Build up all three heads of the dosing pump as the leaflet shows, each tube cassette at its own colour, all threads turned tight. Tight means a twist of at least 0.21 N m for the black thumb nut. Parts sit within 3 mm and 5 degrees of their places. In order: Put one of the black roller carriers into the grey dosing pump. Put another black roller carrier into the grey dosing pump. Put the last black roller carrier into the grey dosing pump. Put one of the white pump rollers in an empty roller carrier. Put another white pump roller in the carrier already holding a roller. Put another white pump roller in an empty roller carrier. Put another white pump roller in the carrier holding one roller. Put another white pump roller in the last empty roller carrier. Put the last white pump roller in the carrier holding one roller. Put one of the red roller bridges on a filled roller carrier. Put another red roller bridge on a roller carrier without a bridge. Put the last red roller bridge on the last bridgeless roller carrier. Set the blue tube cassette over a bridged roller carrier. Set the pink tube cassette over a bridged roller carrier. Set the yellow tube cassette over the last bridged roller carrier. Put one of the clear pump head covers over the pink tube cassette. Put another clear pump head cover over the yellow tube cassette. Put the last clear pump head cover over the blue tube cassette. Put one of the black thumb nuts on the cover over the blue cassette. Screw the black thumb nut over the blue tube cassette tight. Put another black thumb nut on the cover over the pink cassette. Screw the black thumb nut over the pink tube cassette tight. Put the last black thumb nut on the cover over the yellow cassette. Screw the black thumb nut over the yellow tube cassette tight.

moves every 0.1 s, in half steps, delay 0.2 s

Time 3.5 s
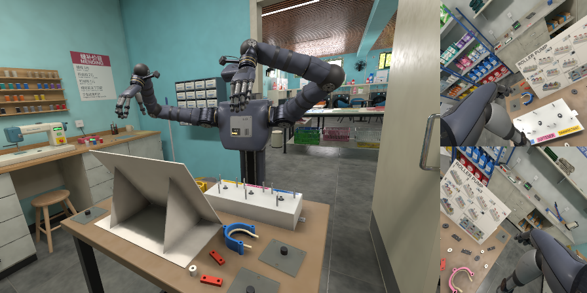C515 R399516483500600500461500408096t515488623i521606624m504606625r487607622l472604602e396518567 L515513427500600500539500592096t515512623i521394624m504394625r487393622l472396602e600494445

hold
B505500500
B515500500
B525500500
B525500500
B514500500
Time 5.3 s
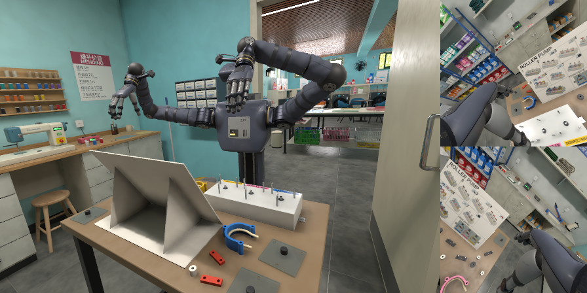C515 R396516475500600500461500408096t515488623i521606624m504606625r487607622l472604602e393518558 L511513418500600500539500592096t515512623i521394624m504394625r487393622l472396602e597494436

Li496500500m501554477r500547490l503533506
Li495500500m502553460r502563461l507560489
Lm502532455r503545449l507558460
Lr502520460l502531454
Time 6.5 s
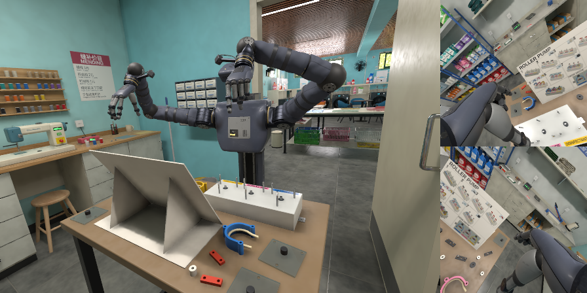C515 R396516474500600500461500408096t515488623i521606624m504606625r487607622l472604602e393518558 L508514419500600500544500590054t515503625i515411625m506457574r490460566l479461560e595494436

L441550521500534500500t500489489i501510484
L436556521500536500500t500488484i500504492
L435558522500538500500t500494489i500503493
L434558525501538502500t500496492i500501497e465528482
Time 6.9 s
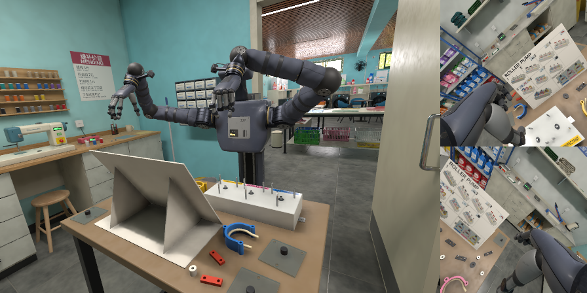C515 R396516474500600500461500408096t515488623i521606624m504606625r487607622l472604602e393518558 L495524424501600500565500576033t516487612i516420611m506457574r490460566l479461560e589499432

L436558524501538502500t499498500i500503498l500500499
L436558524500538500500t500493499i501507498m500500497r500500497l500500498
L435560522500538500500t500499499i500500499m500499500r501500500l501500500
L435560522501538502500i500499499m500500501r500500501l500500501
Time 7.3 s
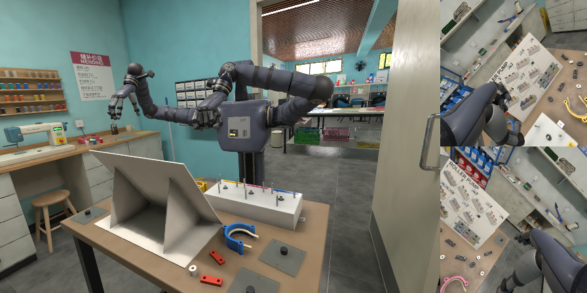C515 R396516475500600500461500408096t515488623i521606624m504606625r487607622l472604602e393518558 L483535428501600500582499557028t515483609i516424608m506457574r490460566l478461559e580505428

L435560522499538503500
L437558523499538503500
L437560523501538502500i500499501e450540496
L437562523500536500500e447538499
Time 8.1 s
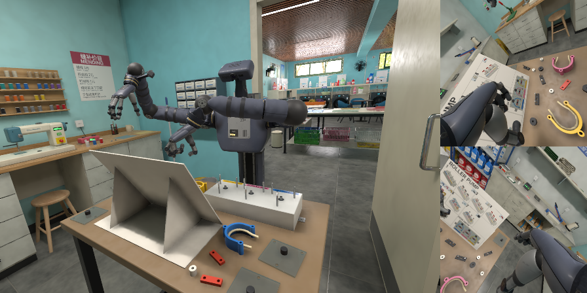C515 R396517475500600500461500408096t515488623i521606624m504606625r487607622l472604602e393518558 L454563439501600501600499500029t516484607i516422608m506457574r490460566l478461560e557524426

L449572519498538501500
L452574517500538500500
L460574515501536502500
L470574512499534503500
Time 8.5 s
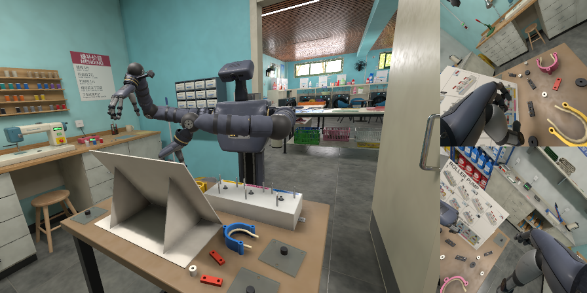C515 R396516475500600500461500408096t515488623i521606624m504606625r487607622l472604602e393518558 L444577442501600500597499475029t516484607i516422608m506457574r490460566l478461560e545536430

L481564508498528501500e467532518
L490548503500520500500e479506511
L496526500500512500500e488500507
L500510500e496500502
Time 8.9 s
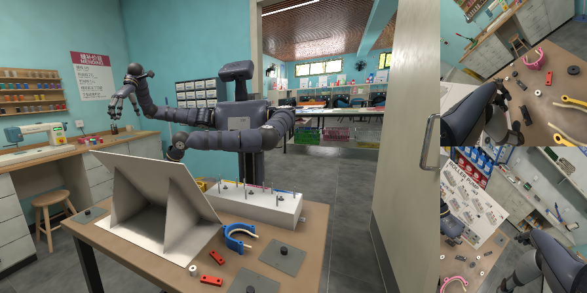C515 R396516474500600500461500408096t515488623i521606624m504606625r487607622l472604602e393518558 L439591444501600500590499456029t516484607i516422608m506457574r490460566l478461560e538543434

hold
hold
hold
hold
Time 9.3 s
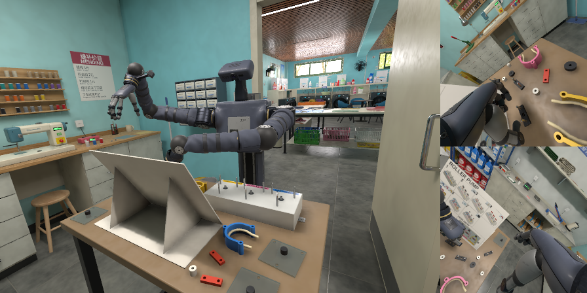C515 R396516475500600500461500408096t515488623i521606624m504606625r487607622l472604602e393518558 L439592444501600500589500454029t516484607i516422608m506457574r490460566l478461560e537543434

L499518498
L495536496
L496542497
L499534498
L501526502
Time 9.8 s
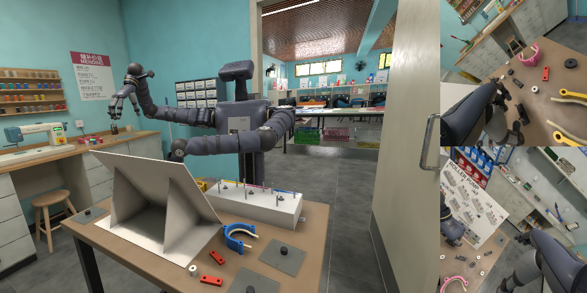C515 R396516475500600500461500408096t515488623i521606624m504606625r487607622l472604602e393518558 L438597443501600500589499454029t516484607i516422608m506457574r490460566l478461560e536547435

L501518502
L501510502
hold
hold
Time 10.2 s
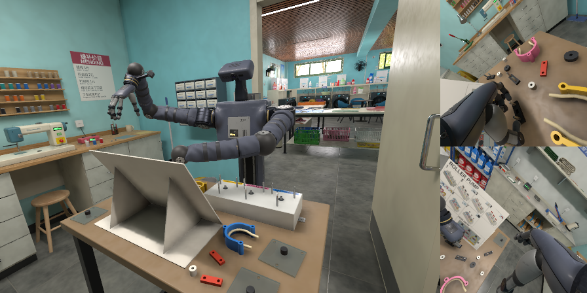C515 R396516475500600500461500408096t515488623i521606624m504606625r487607622l472604602e393518558 L438602443501600500589499454029t516484607i516422608m506457574r490460566l478461560e536549435

Lt501497500i500504500
Lt501495500
Li501505500
Lt501496500i501505500
Li501505500
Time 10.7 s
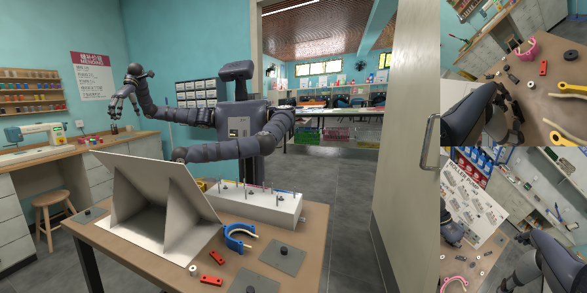C515 R396516475500600500461500408096t515488623i521606624m504606625r487607622l472604602e393518558 L438602443501600500589500454024t516480607i516425608m506457574r490460566l478461560e536549435

Lt500501499i500502499m500500499r500500499l501500499
Lt499498498i500503498m500500497r500500497l501500497
hold
L500498500t500495499i500503499m500500497r500500497l501500497
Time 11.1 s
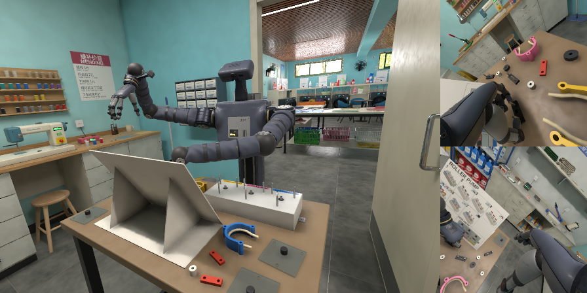C515 R396516475500600500461500408096t515488623i521606624m504606625r487607622l472604602e393518558 L438602443501600500589500454023t516480606i517428607m506457573r490460565l479461559e536549435

L502488499i501504499m500500497r500500497l501500497
L506476499m500500497r500500497
L527468495m500500497r500500497l500500498
L552462490m500500497r500500497l500499498e556476469
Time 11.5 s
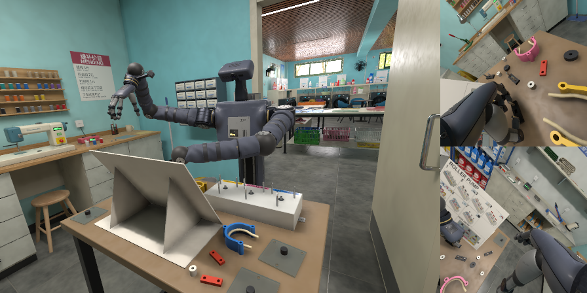C515 R396517474500600500461500408096t515488623i521606624m504606625r487607622l472604602e393518558 L439600443501600500589500454022t516479606i517428607m506457569r490460561l479461555e537548435

L580460484500502500500e581472460
L596462484m500500497r500499498
L596468484500502500500m500499498l500499499
L584476486502502499500
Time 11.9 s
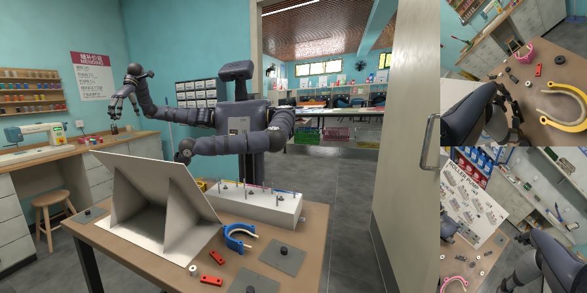C515 R396517474501600500461500408096t515488623i521606624m504606625r487607622l472604602e393518558 L454592440500600500588499453021t516479606i517428607m506456566r490460559l479460553e553543427

L560492490502504499500
L539504492t501497499r499498499
L519506497
hold
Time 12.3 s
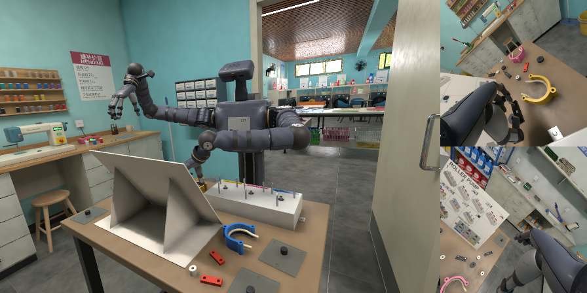C515 R396516475500600500461500408096t515488623i521606624m504606625r487607622l472604602e393518558 L468589438500600500587500452022t516479606i517428607m506456565r490459558l479459552e566543424

hold
hold
R500496500 L500496500e500492500
R500484500e500484500 L502484499e500478500
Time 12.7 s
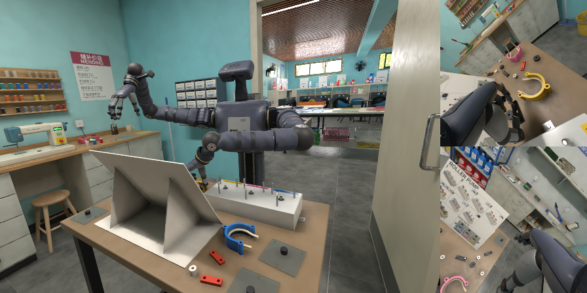C515 R396516475500600500461500408096t515488623i521606624m504606625r487607622l472604602e393518558 L468590438500600500587500451022t517479606i517428607m506456565r490458557l478459552e567543424

R503470501e500470500 L500470500e500466500
R503456501e499458498 L500456500e500458500
R501446502e501450497 L501446502e500450500
R500446500e500450496 L500446500e502450499
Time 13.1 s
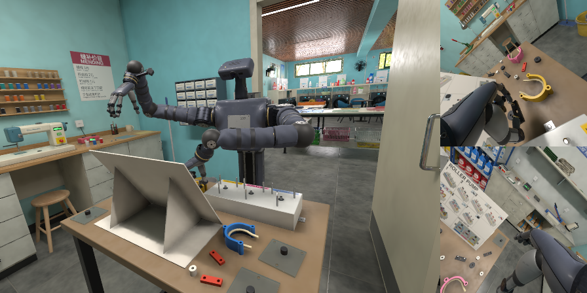C515 R396510474500600500461500408096t515488623i521606624m504606625r487607622l472604602e393512558 L468584438500600500587500451022t517479606i517428607m506456565r490458557l478459552e567537424

R500448500e501452497 L500448500e500452500
R500456500e500456500 L500454500e500456500
R500458500e500458500 L500456500e500456500
R500460500e500460500 L500460500e500458500
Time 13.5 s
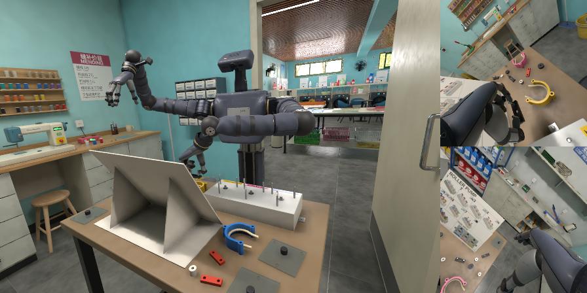C515 R396499474500600500462500408096t515488623i521606624m504606625r487607622l472604602e393502557 L468572438500600500587500452022t517479606i517428607m506456565r490458557l478459552e567526424

R501462502e500460500 L500462500e500462500
R501466502e500462504 L503468501e502464499
R500478500e499470507 L503478501e503472501
L500490500
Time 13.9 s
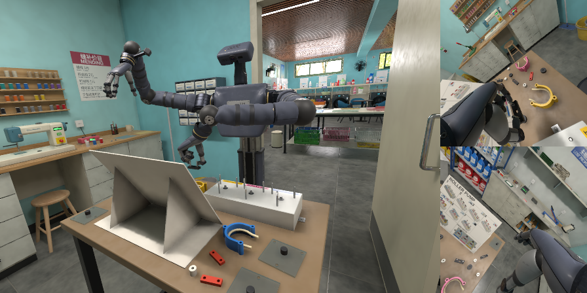C515 R396492475500600500461500408096t515488623i521606624m504606625r487607622l472604602e393493558 L468565438500600500587500451022t517479606i517428607m506456565r490458557l478459552e567518424

hold
hold
hold
hold
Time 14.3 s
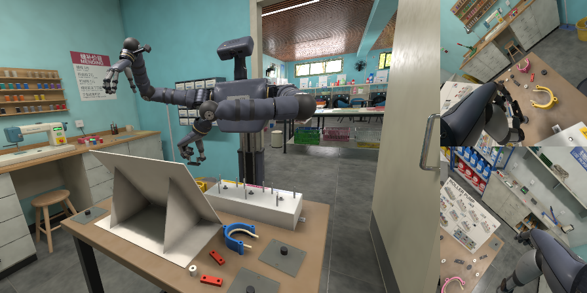C515 R396490475500600500461500408096t515488623i521606624m504606625r487607622l472604602e393492558 L468563438500600500587500451022t517479606i517428607m506456565r490458557l478459552e567516424

L519498497
L537502493
L556514490
L568526488500502500500
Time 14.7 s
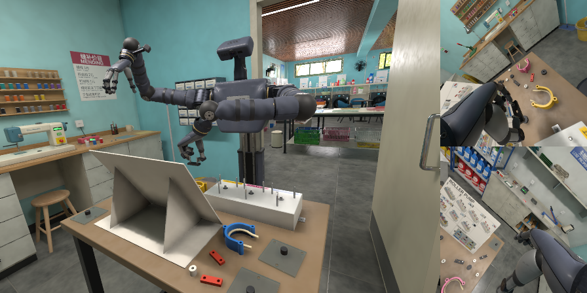C515 R396490475500600500461500408096t515488623i521606624m504606625r487607622l472604602e393492558 L472563437500600500587500452022t517479606i517428607m506456565r490458557l478459552e570517424

L578534485500504500500e574514503
L581538485
L573536488502502499500
L561530492502502499500
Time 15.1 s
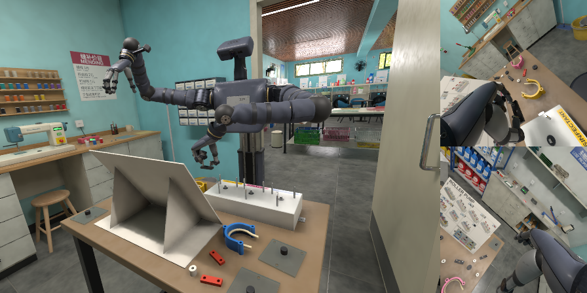C515 R396490474500600500461500408096t515488623i521606624m504606625r487607622l472604602e393492558 L488570434500600500587500450022t517479606i517428607m506456565r490458557l478459552e586520424

L545522494
L529516495
L514508497
hold
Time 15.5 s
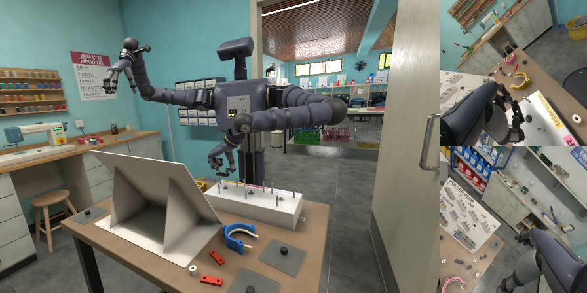C515 R396490474500600500461500408096t515488623i521606624m504606625r487607622l472604602e393492558 L497575433500600500586500449022t517479606i517428607m506456565r490458557l478459552e595523427

hold
L496514497499504498500
L495528496500506500500
L496536497500504500500
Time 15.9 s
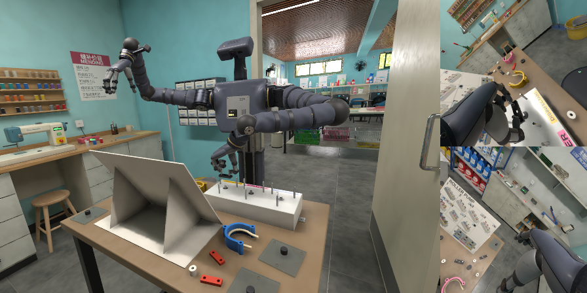C515 R396490475500600500461500408096t515488623i521606624m504606625r487607622l472604602e393492558 L498577432500600500586500448022t517479606i517428607m506456565r490458557l478459552e595524427

L497532499
L500524500e496506500
L500516500
L500510500
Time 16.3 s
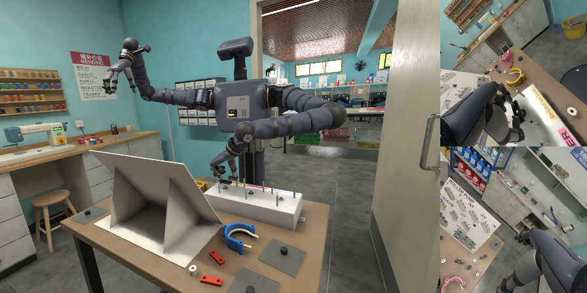C515 R396490474500600500461500408096t515488623i521606624m504606625r487607622l472604602e393492558 L498584432501600500585500447022t517479606i517428607m506456565r490458557l478459552e594527427

L501510502
hold
L500502500
hold
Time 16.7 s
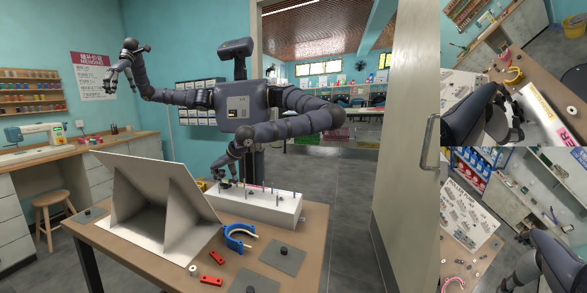C515 R396490474500600500461500408096t515488623i521606624m504606625r487607622l472604602e393492558 L498586432501600500585500447022t517479606i517428607m506456565r490458557l478459552e594527427

hold
L500504500
L500508500
L502508499
L500506500t499498499
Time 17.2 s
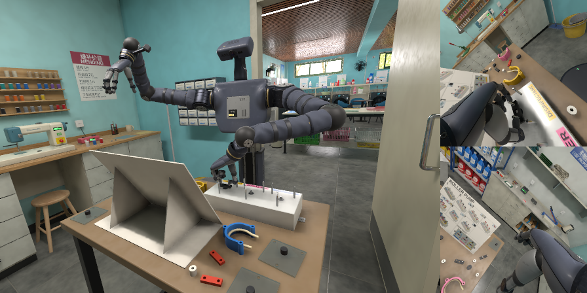C515 R396490475500600500461500408096t515488623i521606624m504606625r487607622l472604602e393492558 L497586432500600500585500447022t517479606i517428607m506456565r490458557l478459552e593528427

Lt500499500i500501500
L501500502t500501500i500499500
Lt500503500i500498500
Lt499504500i500497500
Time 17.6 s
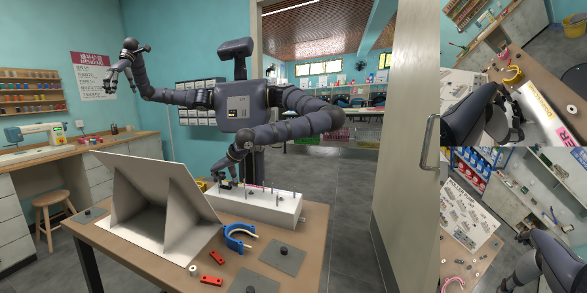C515 R396490474500600500461500408096t515488623i521606624m504606625r487607622l472604602e393492558 L497588432500600500585500447022t517479606i517427607m506456565r490458557l478459552e593528427

Lt498503500i500497500
Lt500502500m500500502r500501502l500501501
Lt500501500i499499500m500501505r500502503l501502503
R502498499 Lm500501507r501503504l501503503
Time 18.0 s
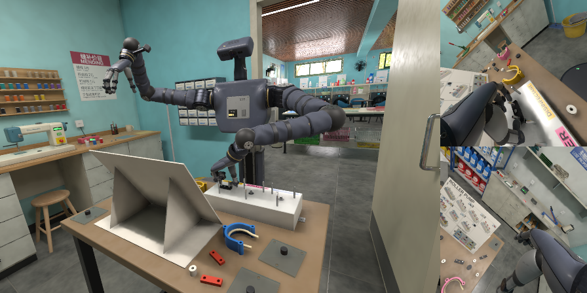C515 R396490474500600500461500408096t515488623i521606624m504606625r487607622l472604602e393492558 L498587432500600500585500447028t516483606i517424607m506456565r490458558l478459553e594528427

R511494492 L500498500m500500506r501502504l500501505
R523492480500502500500 L500492500m500500504
R538500466500504500500 L499482498500498500500r500500502l500499503
R553510451500504500500 L498472496500494500500t500501500i500498500m500500502r500500502
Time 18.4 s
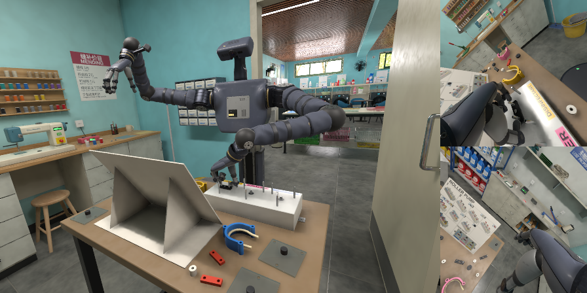C515 R397489473501600500461500408096t515488623i521606624m504606625r487607622l472604602e393491556 L498587432501600500585500447028t516483607i516424607m506456572r491461562l479462557e594528427

R565520440500506500500 L489462492500484500500m500500501l501500501
R574526435500506500500 L477454487500474500500i500499500
R576530431500506500500e509474438 L468452483500470500500r499499501e488468491
R576528431500506500500 L464454481500468500500e484466491
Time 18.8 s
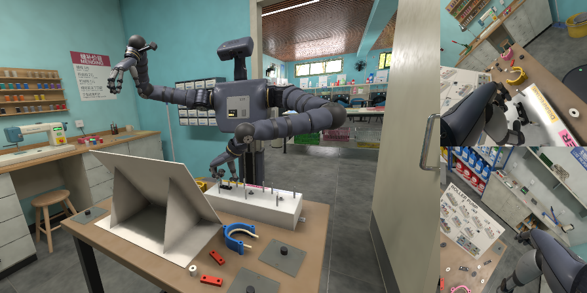C515 R411493460500600500457500410096t515488623i521606624m504606625r487607622l472604602e394487545 L495579430501600500590499457029t516484607i516422607m506456574r491461564l479461559e593524426

R576528431500506500500 L463458479500468500500r500499501e482470492
R576530431500508500500 L464464481500470500500
R576530431497508499500 L471478484498476501500r500500501
R576528431497506499500 L479492491499484503500
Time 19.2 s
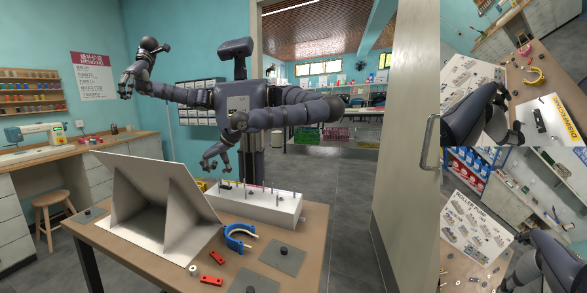C515 R426498447500600501454501411096t515488623i521606624m504606625r487607622l472604602e398482529 L488571427501600501597499476029t516484607i516422607m506456574r490460565l479461559e589518425

R575528432500506500500e538484420 L490500494501490502500
R576528434500506500500e543484424 L498500496500496500500
R568524440498506501500e542490431
R556520449498504501500e539496442
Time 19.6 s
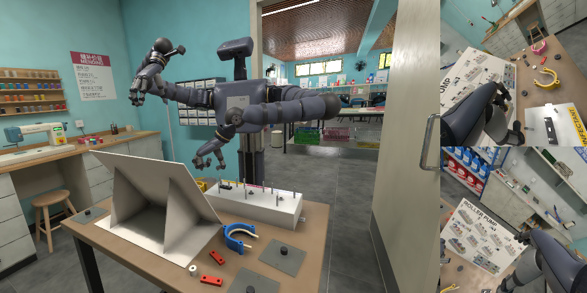C515 R444506431500600500448501414096t515488623i521606624m504606625r487607622l472604602e406478512 L484569425500600501599500487029t516484607i516422607m506456574r490460566l479461559e587517424

R540516465500504500500e530496459
R526512477
R512504489
hold
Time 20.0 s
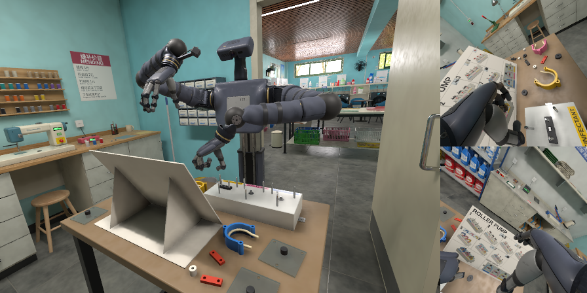C515 R453509423500600501446501416096t515488623i521606624m504606625r487607622l472604602e413477502 L485569424500600500599500487029t516484607i516422607m506456574r490460566l479461559e587517424

hold
hold
hold
B500500496
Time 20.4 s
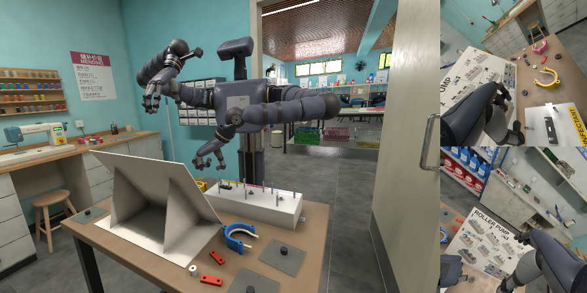C515 R454509422500600500446500416096t515488623i521606624m504606625r487607622l472604602e413477501 L485569425500600500599500487029t516484607i516422607m506456574r490460566l479461559e587517424

B500500486
R500500500 B500500470
R496500502 L495500503 B500500455
R493500504 B500500443
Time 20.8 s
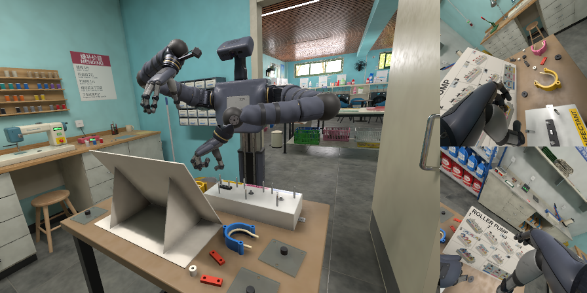C515 R447509426500600500441500419096t515488623i521606624m504606625r487607622l472604602e412477506 L478569427500600500598500481029t516484607i516422607m506456574r490460566l479461559e582517422

R494500506 B500500434
B500500429
L499498503 B500500427
L501498502 B500500430
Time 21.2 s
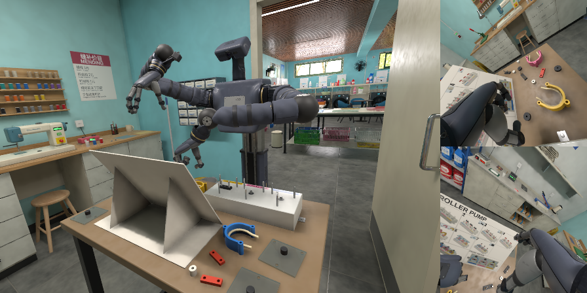C515 R427509443500600500428500430096t515488623i521606624m504606625r487607622l472604602e407478530 L458569439500600500594500465029t516484607i516422607m506456574r490460566l479461559e558517415

B500500435
B500500444
B500500456
B500500471
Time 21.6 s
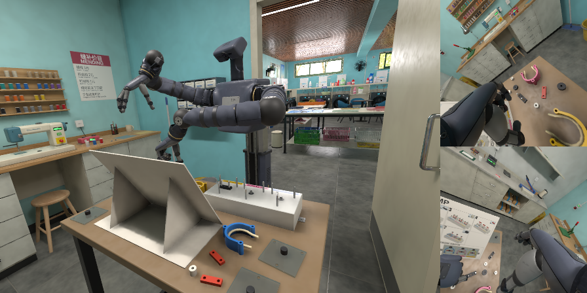C515 R409509468500600500415500447096t515488623i521606624m504606625r487607622l472604602e406478554 L438569457500600500584500446029t516484607i516422607m506456574r490460566l479461559e532517412

R504500495 L503500496 B500500487
L504500495
hold
hold
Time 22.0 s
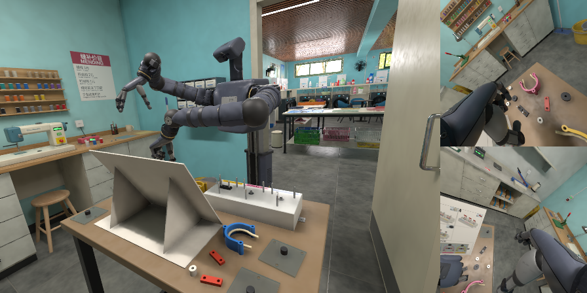C515 R406509472500600500413500450096t515488623i521606624m504606625r487607622l472604602e407478561 L435569460500600500582500443029t516484607i516422607m506456574r490460566l479461559e525517412

hold
hold
L480512504500490500500
L459526509500480500500
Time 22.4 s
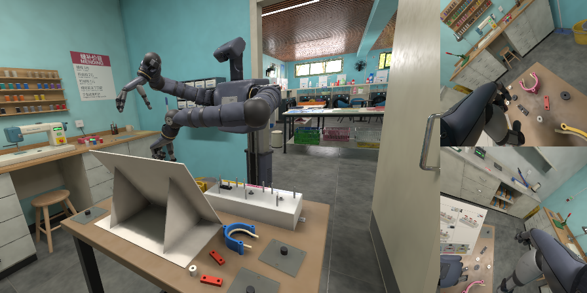C515 R406509472500600500413500450096t515488623i521606624m504606625r487607622l472604602e407478561 L435569460500600500583500443029t516484607i516422607m506456574r490460566l479461559e526517412

L449548507500472500500
L447564504500466500500
L453574501500462500500
L462570500498464501500
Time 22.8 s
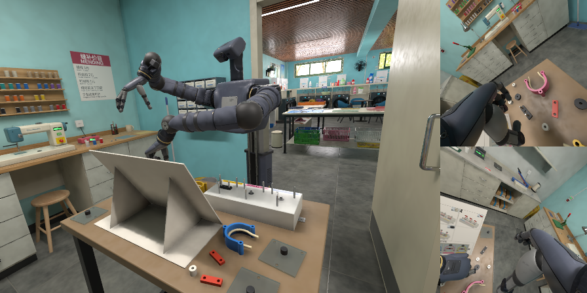C515 R406509471500600500413500450096t515488623i521606624m504606625r487607622l472604602e407478561 L425579461501600501592499460029t516484607i516422607m506456574r490460566l479461559e518521416

L475558500499472503500
L486542499499480503500
L495522498
L500506500
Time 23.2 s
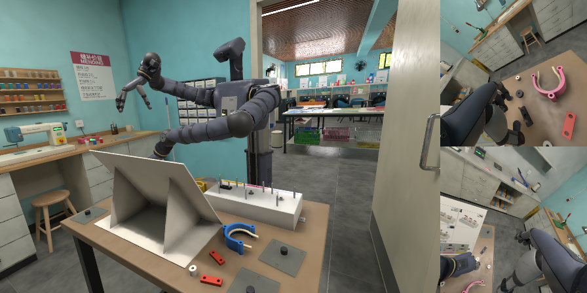C515 R406509471500600500413500450096t515488623i521606624m504606625r487607622l472604602e407478561 L419592461500600501598500481029t516484607i516422607m506456574r490460566l479461559e513528421

hold
hold
L502518499500498500500e498500501
L502536499e498512505
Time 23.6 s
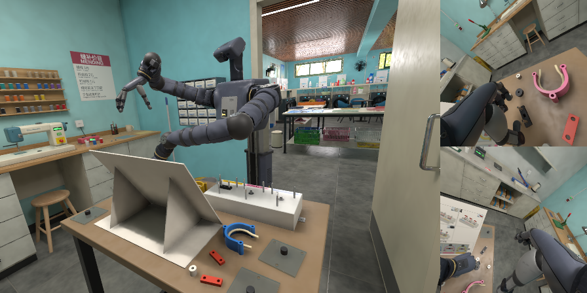C515 R406509471500600500413500450096t515488623i521606624m504606625r487607622l472604602e407478561 L419592461500600500598500481029t516484607i516422607m506456574r490460566l479461559e513529421

L502542499
L503538501
L501528502
L500520500
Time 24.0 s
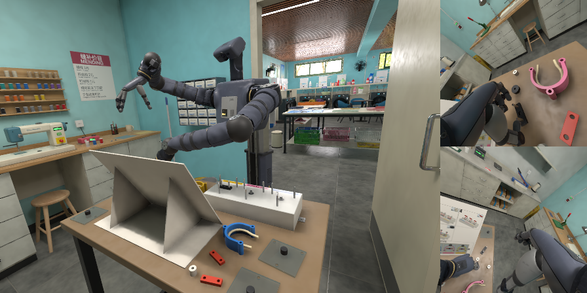C515 R406509471500600500413500450096t515488623i521606624m504606625r487607622l472604602e407477561 L419600461500600500598500482029t516484607i516422607m506456574r490460566l479461559e513532422

hold
hold
hold
Lt500495499i500505500
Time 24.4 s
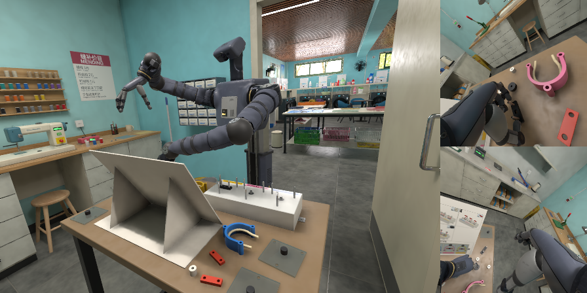C515 R406509472500600500413500450096t515488623i521606624m504606625r487607622l472604602e407477561 L419602461500600500598500482029t516484607i516422607m506456574r490460566l479461559e513534423

hold
Lt500495500i500505500
Li501505500
Lt500501500i500501500
Lt500499499i500503499m500500498r500499498l500500499
L500496500t500498499m500500497r500500497l500500497
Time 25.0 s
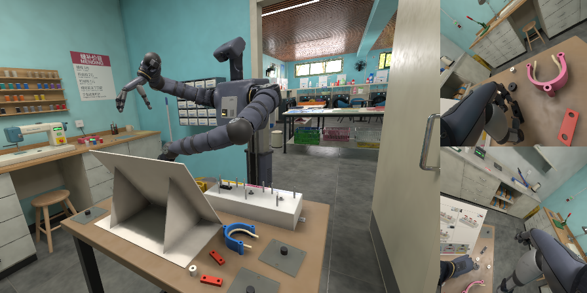C515 R406509472500600500413500450096t515488623i521606624m504606625r487607622l472604602e407477561 L419602461500600500598500482023t516480606i517428608m506456574r490460566l479461559e513534423

L503484501t500496499i500504499m500500497
L515472494t501496499i501504499m500500497r500500497
L535466485m500500497r500500497l501499498
L561464474i501504499m500500497l501499498
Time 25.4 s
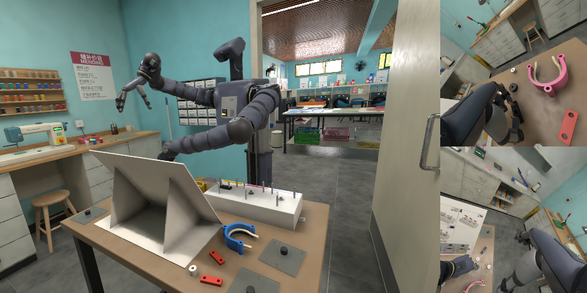C515 R406509472500600500413500450096t515488623i521606624m504606625r487607622l472604602e407477561 L421598460500600500598500482021t517479606i517428607m506456570r490460562l479461556e514532421

L584466466m500500497r500500497l501499498e576472456
L595468462m500500497l500500498e590466456
L601468459e598470462
L601468459m500499498r500499498l500499498e605472470
